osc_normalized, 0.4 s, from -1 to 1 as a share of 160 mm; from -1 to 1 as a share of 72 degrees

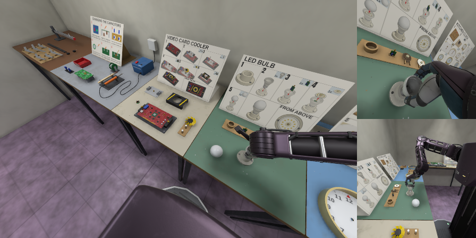R 433 -118 82, 0 2 -100, 83 -56 -1, 47, tips 13 9 105, 20 68 105, 5 69 105, -8 36 47, -18 35 43. Base. Camera 114 38 549, 50 32 -80, 54 -84 0

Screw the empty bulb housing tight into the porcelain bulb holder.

[0.000, -0.004, 0.000, -0.006, -0.005, -0.461, 0.20, -0.011, 0.000, 0.002, 0.000, 0.000, 0.000, 0.000, 0.000, 0.000, 0.000, 0.000, 0.000, 0.000, 0.000, 0.000, 0.000, 0.000, 0.000]
